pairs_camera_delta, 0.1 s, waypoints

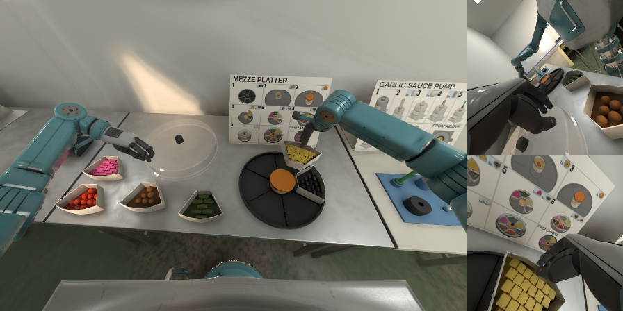R 274 -47 618, -13 74 66, 42 -56 71, 0, tips 15 41 124, 23 54 125, 5 54 125. L -314 8 555, 35 61 71, -93 12 36, 16, tips 15 -31 124, 24 -62 126, 6 -62 125. Base. Head 0 52. Camera 567, 0 -62 -78

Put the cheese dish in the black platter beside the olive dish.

R: position x=-9 y=+3 z=+11 rotation rx=-0.1 ry=+2.9 rz=+3.9 thumb thumb_x=+3 thumb_y=+21 thumb_z=-9 index index_x=-2 index_y=-11 index_z=-5 middle middle_x=+0 middle_y=-8 middle_z=-4 | L: position x=+0 y=+0 z=+0 grip=-1 thumb thumb_x=+0 thumb_y=+0 thumb_z=+0 index index_x=+0 index_y=+0 index_z=+0 middle middle_x=-1 middle_y=+0 middle_z=+0 | base forward=+0 left=+0 turn_left=+0.0 | head pan=+0.1 tilt=+0.0
